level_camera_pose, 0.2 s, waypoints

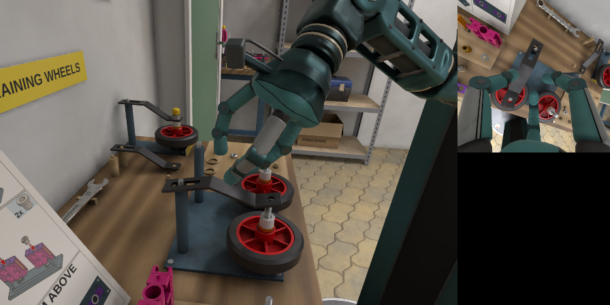R 19 180 355, -51 86 7, 11 -1 99, 43, tips 0 -38 153, 22 13 152, -22 13 153. Base. Camera 329, 2 43 90, 100 -4 0
R505545339449586507511499599043t500500500i500500500m500500500 B500500500

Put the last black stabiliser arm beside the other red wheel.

R498541348449586507511498599043
